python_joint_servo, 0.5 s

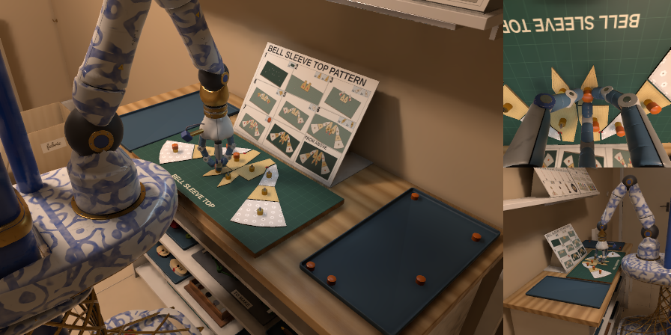R joints 10 19 15 136 -12 26 -43, 375 19 49, 0 0 -100, 53 85 0, 16, tips 0 -15 146, 15 8 147, -13 8 146. Torso joints 508. Base. Camera -207 -798 693, 54 63 -55, 76 -65 0
arm.servo_j([0.176, 0.334, 0.260, 2.371, -0.202, 0.453, -0.759])
arm.gripper.move(0.016)
arm.move_thumb(0.000, -0.015, 0.146)
arm.move_index(0.015, 0.008, 0.147)
arm.move_middle(-0.013, 0.008, 0.146)
torso.move(0.508)
base.move(0.000, 0.000, 0.000)

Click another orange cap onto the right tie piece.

arm.servo_j([0.239, 0.238, 0.297, 2.363, -0.138, 0.552, -0.847])
arm.gripper.move(0.028)
arm.move_thumb(0.000, -0.022, 0.146)
arm.move_index(0.019, 0.010, 0.146)
arm.move_middle(-0.018, 0.011, 0.146)
